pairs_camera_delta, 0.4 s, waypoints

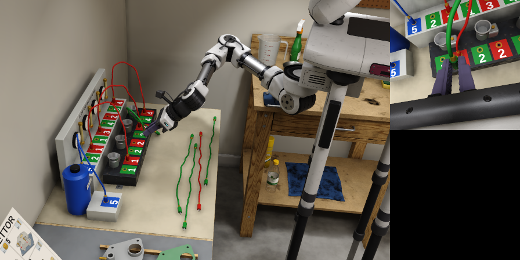R -177 5 1615, -77 50 39, 11 -51 86, 12. Base. Camera 1087, 5 -83 -55

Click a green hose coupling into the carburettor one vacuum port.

position x=-44 y=+84 z=-4 rotation rx=+2.6 ry=-5.6 rz=+7.0 grip=-12 | base forward=+0 left=+0 turn_left=+0.0
